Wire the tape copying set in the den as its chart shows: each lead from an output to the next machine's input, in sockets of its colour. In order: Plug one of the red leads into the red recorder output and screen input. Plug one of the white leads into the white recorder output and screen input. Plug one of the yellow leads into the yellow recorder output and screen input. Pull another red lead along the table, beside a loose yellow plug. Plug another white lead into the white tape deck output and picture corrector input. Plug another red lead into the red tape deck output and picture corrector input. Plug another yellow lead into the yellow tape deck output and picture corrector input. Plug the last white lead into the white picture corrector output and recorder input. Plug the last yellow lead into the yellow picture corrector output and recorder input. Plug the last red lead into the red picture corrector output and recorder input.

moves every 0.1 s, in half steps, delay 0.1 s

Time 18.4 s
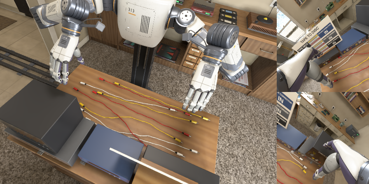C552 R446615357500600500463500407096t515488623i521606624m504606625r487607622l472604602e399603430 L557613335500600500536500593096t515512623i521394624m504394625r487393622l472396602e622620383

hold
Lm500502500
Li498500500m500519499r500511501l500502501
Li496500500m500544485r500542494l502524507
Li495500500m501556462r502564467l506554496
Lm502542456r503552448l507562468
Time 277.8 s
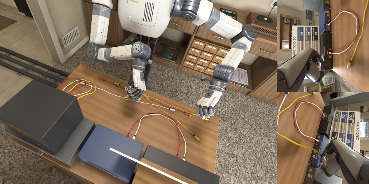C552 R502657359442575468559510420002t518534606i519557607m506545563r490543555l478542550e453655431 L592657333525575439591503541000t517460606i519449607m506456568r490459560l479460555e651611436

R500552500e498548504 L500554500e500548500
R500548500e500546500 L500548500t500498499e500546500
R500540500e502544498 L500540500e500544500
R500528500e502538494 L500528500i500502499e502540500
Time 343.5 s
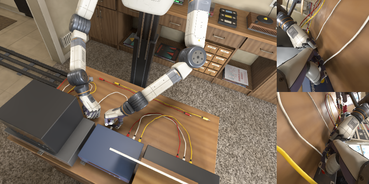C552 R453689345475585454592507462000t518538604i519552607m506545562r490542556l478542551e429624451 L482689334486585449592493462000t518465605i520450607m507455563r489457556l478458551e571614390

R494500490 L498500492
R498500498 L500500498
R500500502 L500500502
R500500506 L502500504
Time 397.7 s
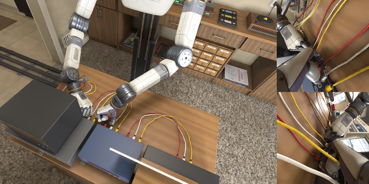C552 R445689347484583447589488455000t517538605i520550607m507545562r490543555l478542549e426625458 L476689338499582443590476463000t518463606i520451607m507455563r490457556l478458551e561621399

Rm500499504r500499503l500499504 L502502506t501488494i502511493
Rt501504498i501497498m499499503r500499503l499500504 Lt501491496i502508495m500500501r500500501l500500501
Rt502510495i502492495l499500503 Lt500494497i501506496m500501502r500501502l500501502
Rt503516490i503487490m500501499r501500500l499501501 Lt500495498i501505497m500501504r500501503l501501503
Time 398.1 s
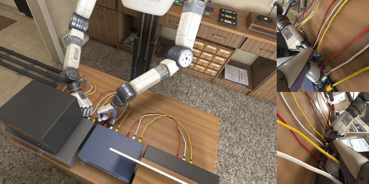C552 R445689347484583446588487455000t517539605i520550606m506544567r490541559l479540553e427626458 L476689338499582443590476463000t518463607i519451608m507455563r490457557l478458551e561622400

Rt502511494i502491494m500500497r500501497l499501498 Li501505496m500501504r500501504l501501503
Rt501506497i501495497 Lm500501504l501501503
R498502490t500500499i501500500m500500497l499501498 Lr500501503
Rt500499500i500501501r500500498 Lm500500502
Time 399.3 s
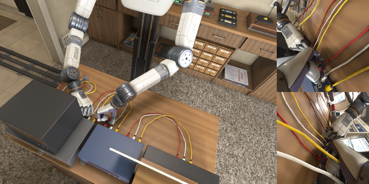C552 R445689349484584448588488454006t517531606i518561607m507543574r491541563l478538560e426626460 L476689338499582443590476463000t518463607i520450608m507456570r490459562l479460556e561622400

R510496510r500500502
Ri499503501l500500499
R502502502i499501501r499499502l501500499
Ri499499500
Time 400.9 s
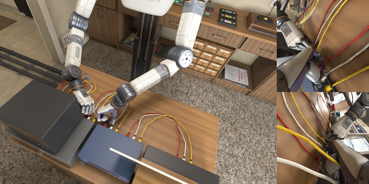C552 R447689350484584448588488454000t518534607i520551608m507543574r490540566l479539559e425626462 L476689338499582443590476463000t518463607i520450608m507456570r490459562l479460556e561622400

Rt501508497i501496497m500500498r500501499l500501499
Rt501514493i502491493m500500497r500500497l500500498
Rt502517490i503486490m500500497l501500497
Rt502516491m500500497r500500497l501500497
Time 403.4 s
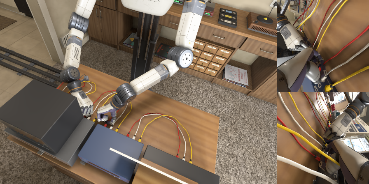C552 R446689348485584448588488454000t517539606i520549607m507545563r490543556l478542551e426625459 L476689338499582443590476463000t518463607i520450608m507456570r490459562l479460556e561622400

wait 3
Rt502512493i502491492m500500502r500499502l500499501
Rt501502498i500503498m499499507r500499504l501499503
Rt500494501i498511500r500497507l501498507
Rt500493502i498511501m499499508r500498508l500499505
Rt500493502i499509502m500500505l500499502
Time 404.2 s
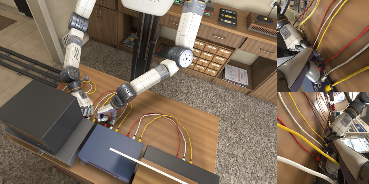C552 R446689348484584448588488454000t518538606i519554606m506544569r490541561l479540556e426625459 L476689338499582443590476463000t518463607i520450608m507456570r490459562l479460556e561622400

Rt500497500i499507502m500499503r500500502l500500502
Ri499506502m500500502r500500501
Ri499506502
R504500500i499506502r500500501l500500501
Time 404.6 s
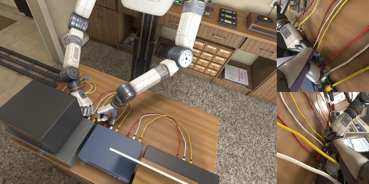C552 R445689348485584448588488454003t517533607i519559607m506543574r490540565l478540558e426625459 L476689338499582443590476463000t518463607i520450608m507456570r490459562l479460556e561622400

R506500500i498507502
R508500506
R508500510l501499501
R508498512
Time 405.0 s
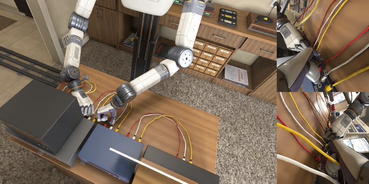C552 R446688349485584448588488455006t517533606i518564608m506543574r490540566l478539559e425626460 L476689338499582443590476463000t518463607i520450608m507456570r490459562l479460556e561622400

R506498512i499502501
R504498508i500499500
R500498504i500496499
Ri501496499
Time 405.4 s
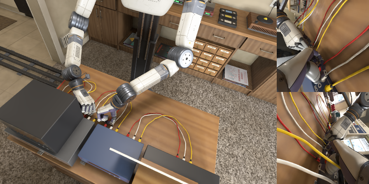C552 R447688351485584448588488454006t517533606i517565609m506543574r490540566l479539560e425626462 L476689338499582443590476463000t518463607i520450608m507456570r490459562l479460556e561622400

hold
hold
Rt500503500i500494500
hold
Rt500503500i501494500
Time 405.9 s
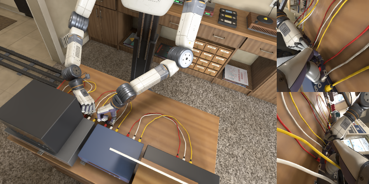C552 R447688351485584448588488454002t518534607i518559608m506543574r490540566l479539560e425626462 L476689338499582443590476463000t518463607i520450608m507456570r490459562l479460556e561622400

Rt500502500i501494500
Rt500502500i501494499
Rt500497500i501494499
Ri501495499
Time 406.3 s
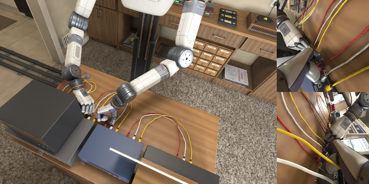C552 R447688351484584448588488454000t518536607i519553608m506543574r490540566l479539560e425626462 L476689338499582443590476463000t518463607i520450608m507456570r490459562l479460556e561622400

Rt500499499i500499499
Rt500506497i500497497m500500499r500500499l500500499
Rt501513494i501492494m500500497r500500497l500500498
Rt502517491i503487491l501500497
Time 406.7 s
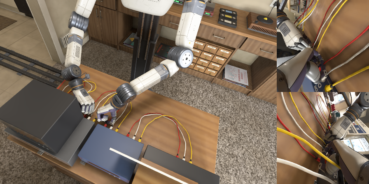C552 R447688351484584448588488454000t517537605i520549606m506543574r490540566l479539559e425626462 L476689338499582443590476463000t518463607i520450608m507456570r490459562l479460556e561622400

Rt502516492i503487491m500500497r500500497
Rt502516491i503486490m500500497r500500497l501501497
R500500500m500500497r500500497
R498502496t503517490m500500497r500500497l500500498
R496506492m500500497r500500497l500500498
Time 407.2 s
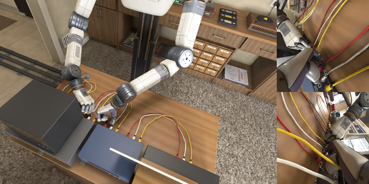C552 R447688351484584448588488454000t517539606i520549607m506543569r490540561l479540555e425626462 L476689338499582443590476463000t518463607i520450608m507456570r490459562l479460556e561622400

R496504490i504485489m500500497l500500498
R496502490m500500497r500501497l500501498
R498500490i504485488m500500497l500501498
R498500492m500501498
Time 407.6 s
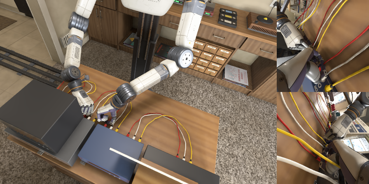C552 R446689349484584448588488454000t517539606i520549607m506543565r490540558l479540552e426626460 L476689338499582443590476463000t518463607i520450608m507456570r490459562l479460556e561622400

R498500494r499501499l500501499
Rm500501499
Rm500501499r500502499l500501499
hold
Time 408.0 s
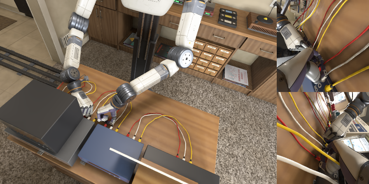C552 R446689348484584448588488454000t517539606i520549607m506545563r490542556l478542551e426625459 L476689338499582443590476463000t518463607i520450608m507456570r490459562l479460556e561622400

Rr500502499
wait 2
L500502502m500500501
L500502500t500498498i500501497m499500502r500500501l500501501
Lt500502499i499494499m499500504r500500502l500501502
Lt499505500i498490500r500501503l500501503
Lt500505501i498490500m500500503r500500502
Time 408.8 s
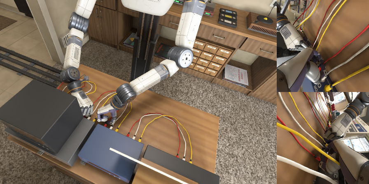C552 R446689348484584448588488454000t517539606i520549607m506545563r490543556l478542550e426625459 L476689338499582443590476463000t518464606i520446608m506456572r490459564l478461558e561621400

Lr500500502
Lt500501500
Li499500500
Li500501500
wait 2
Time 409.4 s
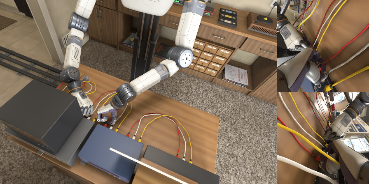C552 R446689348484584448588488454000t517539606i520549607m506545563r490543556l478542550e426625459 L476689338499582443590476463004t517467606i518439608m506456575r490460566l478461559e561622400

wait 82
R504500512502496500500 L506484510t500507500i499493500
R510498524502494502500t502511493i502492493m500500502r500499502l500499501 L512468522t500509502i499491500
R513500532502492504500t501500498i500505498m500499507r500498506l501498506 L521458530
R513502530502492506500t500493501i498513500m500499507r500496507l501497506 L529456529500498502500t499504500
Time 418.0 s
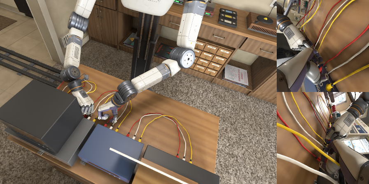C552 R447689351485584448590489457000t517539605i520550606m506545565r490542558l478541552e425626461 L478684341499582443590476463016t517475608i517431608m506456575r490460566l478461559e566623401

R506504524504494506500t500492502i498512501r500498507l501499507 L549454527502496504500
R506506518504494504500t500494502m500500502 L571450527502494506500e583512526
R504508516502494504500m500500502r500501503 L589446526502492506500
R504510516502494504500i500502501m500500502l500500501 L597442528502490506500
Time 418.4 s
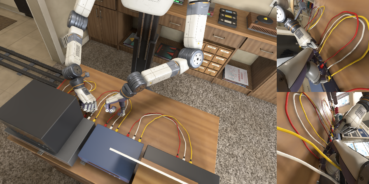C552 R448690355485585449592493460005t517532607i518561607m506544570r490540565l479539559e424626463 L488676346498583444591479465018t517476607i517430608m506456575r490460566l478461559e577624404

R502510516502496506500m500500502r500500501 L601442528502490506500
R500510512500496506500m500500502 L603446526502490506500
R500510510500496504500m500500502 L606456524502492506500
R500508508500496504500 L608464520504492506500
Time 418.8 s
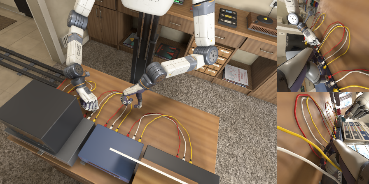C552 R449691357483584449593496463006t518532607i518563608m506544572r490540566l479539559e423626465 L508665352498583444594483471018t516476607i517430608m506456575r490460566l478461559e597623410

R500508506500496504500m500500501 L612468520504492506500
R500508506498496504500i500499500m500500501 L612468518502492506500
R500506504498498504500 L604470518502492506500e599442540
R498506504498498504500 L594474516502492504500e587440538
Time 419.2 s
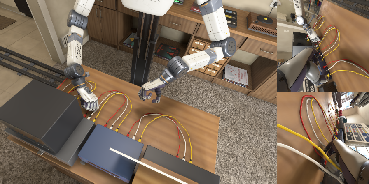C552 R449693359482584448594499466005t518532607i518562608m506544574r490540566l479539559e423626466 L532658356497584446596488477018t516476607i517430608m506456575r490460566l478461559e623612419

R498506502 L574480515e567448531
R498508502 L556486511500496502500e550454521
R500508500 L542492509
R500506500 L534494507500496500500
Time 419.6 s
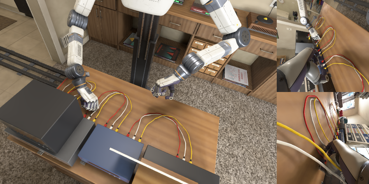C552 R448694359482583448594500466005t518532607i518562608m506544574r490540566l479539559e423626466 L544655359497584446597490479018t516476607i517430608m506456575r490460566l478461559e634602424

L524496506
R500502500
Rt500499500
Ri500500499
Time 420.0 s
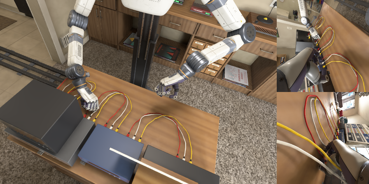C552 R448695359482583448594500466005t517532607i518562608m506544574r490540566l479539559e423626466 L547654360498584446598490481018t516476607i517430608m506456575r490460566l478461559e637599425

hold
Rt500505500i500495500
Ri500496501
Ri500496500
Ri500495500
Ri501495500
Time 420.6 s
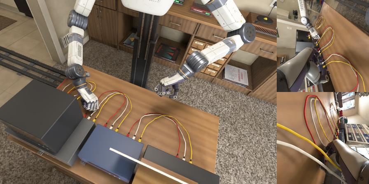C552 R448694359482583448594500466000t517537607i518558608m507544574r490540566l479539559e423626466 L547654360498584446598490481018t516476607i517430608m506456575r490460566l478461559e637600425

Rt500496500
Ri500495500
Ri500495500
hold
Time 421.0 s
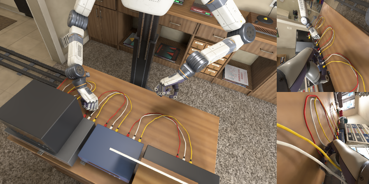C552 R448694359482583448594500466000t517534606i519553608m507544574r490540566l479539559e423626466 L547654360498584446598490481018t516476607i517430608m506456575r490460566l478461559e637600425

Ri501496499
Rt501504498i501498498
Rt501508497i501495497m500500497r500500497l500500498
Rt501511495i501492495l501500497
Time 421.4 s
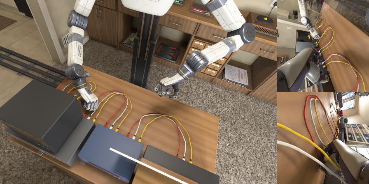C552 R448695359482583448594500466000t518534606i520549607m507544574r490540566l479539559e423626466 L547654360498584446598490481018t516476607i517430608m506456575r490460566l478461559e637600425

Rm500500497r500500497
Rt501510496m500500497r500500497l501501497
Rt501510495m500500497r500500497
Ri501491494m500500497l500500498
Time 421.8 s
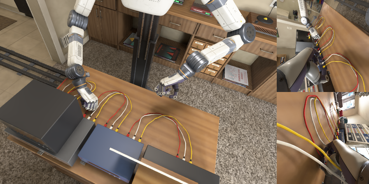C552 R448694359482583448594500466000t518536606i520549607m507544570r490540562l479540556e423626466 L547654360498584446598490481018t516476607i517430608m506456575r490460566l478461559e637600425

Rt501510495m500500497r500500497l500500498
R502500508m500500497l500500498
R506496518m500500497r500501497l500501498
R511496530m500500497l500501498
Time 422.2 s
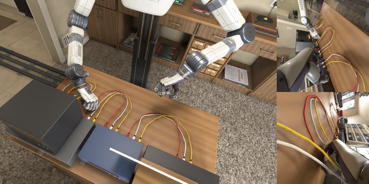C552 R449694360482583448594500466000t518536606i520549607m507544566r490540559l479540553e423626467 L547654360498584446598490481018t516476607i517430608m506456575r490460566l478461559e637600425

R515496538t501509496i502492495
R517498544t501506497i501495497m500501498r499501499l500501499
R517498546t500505498
R515500542r499502499
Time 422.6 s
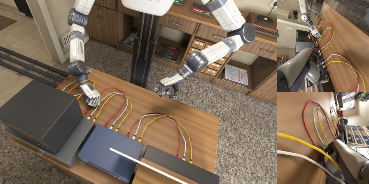C552 R451694367482583448594500466000t518536607i520549608m507545563r490541557l478541551e422626475 L547654360498584446598490481018t516476607i517430608m506456575r490460566l478461559e637600425

R511504536
R508504524r500501500
Rm500500501
hold
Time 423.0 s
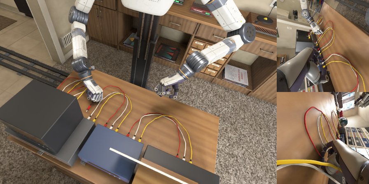C552 R453694374482583448594500466000t518536607i522549608m507545563r490543556l478542551e421626480 L547654360498584446598490481018t516476607i517430608m506456575r490460566l478461559e637600425

hold
hold
Rt500502498i499499498m500499503r500499502l500499501
Rt500497500i498508500m500500506r500498506l501498506
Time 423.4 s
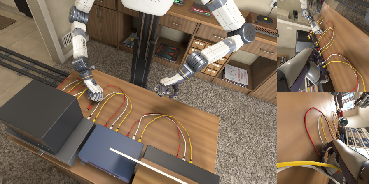C552 R453694374482583448594500466000t518536606i521549608m507545564r490542557l478541551e421626479 L547654360498584446598490481018t516476607i517430608m506456575r490460566l478461559e637600425

Rt499493501i497514500m500500506r500499505l501498505
Rt500493502i498515501m500500506r500499503l500499503
Rt500495500i498509500m500499505r500500502l500500502
Rt500499499r500500502
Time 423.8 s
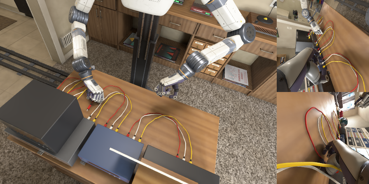C552 R453694374482583448594500466010t518529607i519564608m507544572r490541562l478539556e421626479 L547654360498584446598490481018t516476607i517430608m506456575r490460566l478461559e637600425

Ri499500500r500500502
Rr500500502l500500502
Rr500500502
R500498498
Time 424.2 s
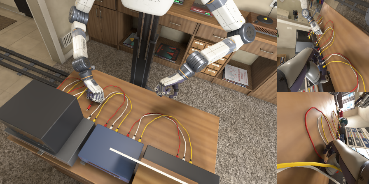C552 R453694374482583448594500466009t518530606i518565608m507544574r490541565l478539559e421626479 L547654360498584446598490481018t516476607i517430608m506456575r490460566l478461559e637600425

R498496492
R494496482
R490498474
R487500470r500499501
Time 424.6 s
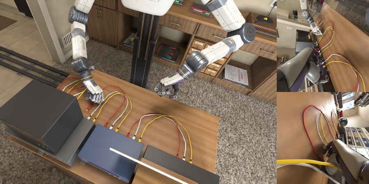C552 R453694372482583448594500466009t518530606i518565608m507544574r490541565l478539559e421626478 L547654360498584446598490481018t516476607i517430608m506456575r490460566l478461559e637600425

R485500468
R487502470
R490506476
R494508486
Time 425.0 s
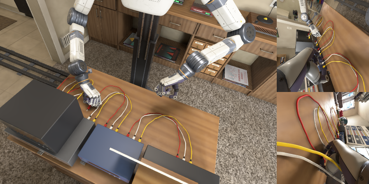C552 R450694366482583448594500466009t518530606i518565608m507544574r490540566l478539559e421626473 L547654360498584446598490481018t516476607i517430608m506456575r490460566l478461559e637600425

hold
R500502498
hold
hold
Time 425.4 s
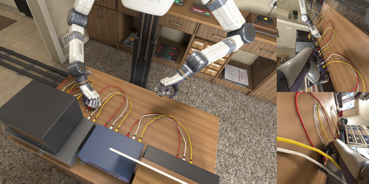C552 R450695364482583448594500466009t518530606i518564608m507544574r490540566l478539559e422626471 L547654360498584446598490481018t516476607i517430608m506456575r490460566l478461559e637600425

hold
R500500500500498500500
R500500504500494500500
R498498506500490500500
